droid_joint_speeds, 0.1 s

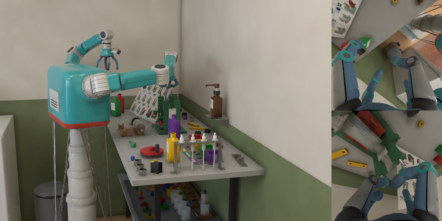R joints 93 28 -61 65 96 -83 -18, 558 -7 237, 9 36 -93, 25 90 37, 37, tips 0 11 109, 19 0 91, 0 61 124, -19 0 91. L joints 80 89 -35 120 -57 115 -37, 309 346 343, 0 0 -100, -12 -99 0, 27, tips 0 20 123, 64 0 123, 0 -20 123, -66 0 123. Torso joints 455. Base. Camera -662 -2252 646, 46 86 -21, 88 -47 0

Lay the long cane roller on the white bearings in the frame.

[-0.05, 0.43, 0.04, 0.63, 0.09, -0.18, 0.25, 0.71, 0.000, 0.000, 0.000, 0.000, 0.000, 0.000, 0.000, 0.000, 0.000, 0.000, 0.000, 0.000, 0.36, -0.24, -0.61, 0.23, -0.09, -0.40, 0.56, 0.29, 0.000, 0.079, 0.002, 0.080, 0.000, 0.002, 0.000, -0.080, 0.002, -0.083, 0.000, 0.002, -0.006, 0.000, 0.000, 0.00]
